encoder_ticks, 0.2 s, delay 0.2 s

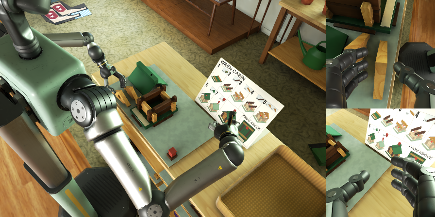R joints -28 55 46 102 -68 8 137, 479 -509 294, 69 41 -59, 51 -86 0, 36, tips 0 -28 144, 23 26 146, 0 26 147, -23 26 146. L joints 29 48 -49 98 -63 0 111, 441 124 102, -2 -66 -75, -100 8 -5, 42, tips 0 31 145, 23 -30 147, 0 -29 147, -23 -29 147. Torso joints 891. Base. Camera -156 -684 1181, 48 38 -79, 64 -77 2
1730,2670,2574,3211,1273,2143,3606,36,0,-28,144,23,26,146,0,26,147,-23,26,146,2381,2598,1488,3168,1330,2044,3314,42,0,31,145,23,-30,147,0,-29,147,-23,-29,147,891,0,0,2048

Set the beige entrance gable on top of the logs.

1730,2670,2574,3211,1273,2143,3606,36,0,-28,144,23,25,146,0,25,146,-23,25,146,2367,2575,1470,3112,1356,2041,3263,23,0,24,144,23,-22,146,0,-21,146,-23,-21,146,891,0,0,2048
